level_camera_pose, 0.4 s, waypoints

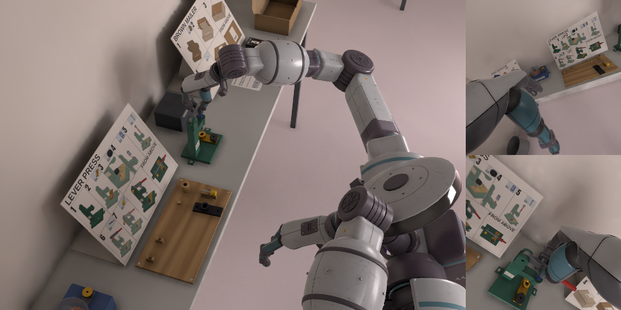R -133 1278 1303, -3 100 5, -96 -4 28, 4, tips 21 45 153, 29 70 154, 5 69 154. L 142 1115 639, 0 100 0, 100 0 -6, 119, tips 21 14 152, 30 -130 154, 6 -130 154. Base. Camera 1460, -1 76 65, 100 1 0
R467819576497600505404496528004t500500500i500500500m500500500 L535779410500600500600500494119t500500500i500500500m500500500 B500500500

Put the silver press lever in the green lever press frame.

R467821576497600505404496528000t500521492i501487495m501490495 L536779410
